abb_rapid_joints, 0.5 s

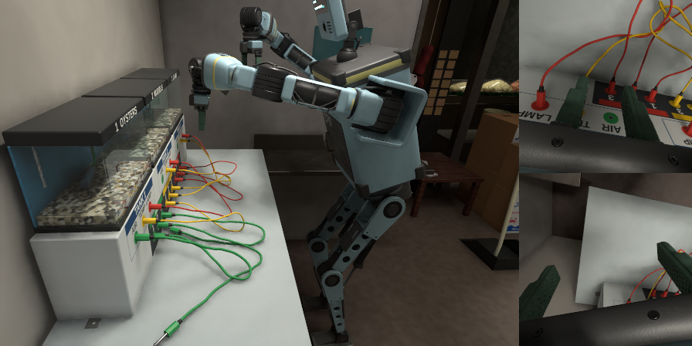R joints 146 51 -90 105 121 -110 36, 402 -257 377, -1 0 -100, -41 91 1, 110. L joints 122 -6 -98 45 103 -91 51, 595 -30 205, 4 1 -100, -1 100 1, 37. Torso joints 456. Base. Camera 476 1118 545, -8 -90 -42, -100 8 3
T_ROB_R: MoveAbsJ [145.7,50.7,-90.2,105.1,120.6,-109.6,35.6], vmax, fine, tool0;
T_ROB_R: g_MoveTo 110.0;
T_ROB_L: MoveAbsJ [122.1,-6.2,-98.1,44.8,102.6,-90.5,51.0], vmax, fine, tool0;
T_ROB_L: g_MoveTo 37.1;
Set_torso [456.1];
Set_base [0.0,0.0,0.0];

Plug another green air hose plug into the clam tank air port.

T_ROB_L: MoveAbsJ [122.5,-5.8,-96.1,42.3,105.4,-96.3,48.8], vmax, fine, tool0;
T_ROB_L: g_MoveTo 40.1;
Set_base [0.1,-0.1,0.0];
